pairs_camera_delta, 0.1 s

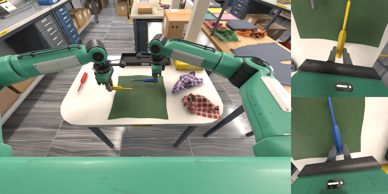R 57 -105 639, 0 61 79, 0 -79 61, 22. L -193 -53 587, 0 61 79, -7 79 -61, 22. Base. Head 0 52. Camera 488, 0 -61 -79

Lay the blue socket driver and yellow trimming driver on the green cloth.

R: position x=-5 y=+9 z=-1 rotation rx=-0.1 ry=-0.1 rz=+0.0 grip=-5 | L: position x=+26 y=-13 z=+10 rotation rx=-0.1 ry=-1.2 rz=-1.6 grip=-5
